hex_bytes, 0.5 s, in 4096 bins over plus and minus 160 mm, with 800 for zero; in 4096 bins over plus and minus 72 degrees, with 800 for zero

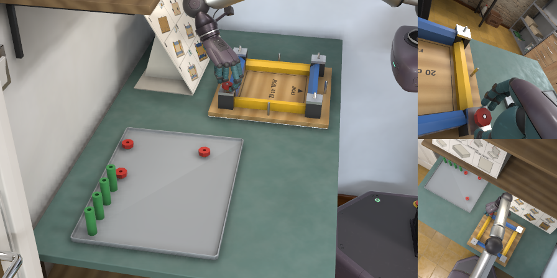R 54 860 1528, 0 100 0, 67 0 -74, 39, tips 15 20 125, 24 74 125, 6 74 126, -10 40 66, -21 39 59. Base. Camera 1755, 0 57 82, 100 0 0

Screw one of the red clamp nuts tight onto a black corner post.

8088038267FF80080DB867FE8547FF7FD7B180080079C800800800800800800800800800800
